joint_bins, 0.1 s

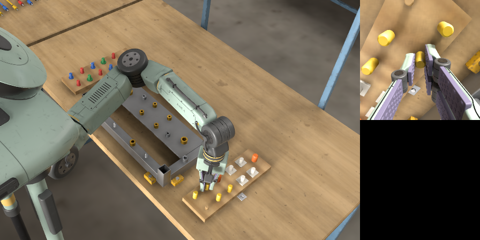R joints -8 108 82 108 -109 -92 -131, 531 -345 44, 0 0 -100, -49 87 0, 13. Torso joints 586. Base. Camera -139 -736 1146, 54 42 -73, 67 -74 6

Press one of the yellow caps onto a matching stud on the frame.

128 128 128 128 128 128 128 0 128 128 128 128
